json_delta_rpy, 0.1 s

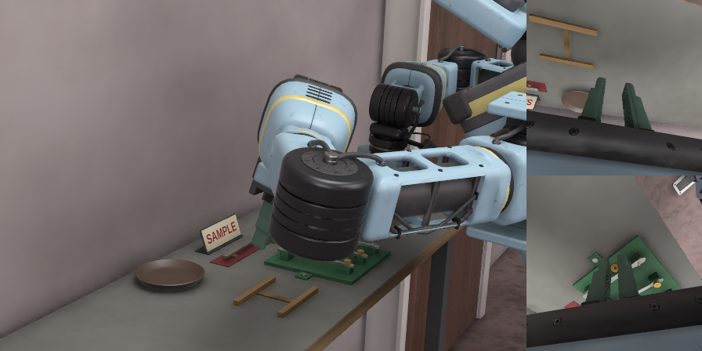R 408 -94 68, 9 1 -100, -87 48 -7, 11. L 418 298 141, 29 4 -96, 0 100 4, 24. Base. Camera -168 1344 570, 48 -84 -27, -87 -50 3

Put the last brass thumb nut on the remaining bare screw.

{"right": {"position": {"x": -3.9, "y": 9.6, "z": -5.3}, "rotation": {"roll": -0.4, "pitch": 1.5, "yaw": 4.4}, "grip": 0.00}}
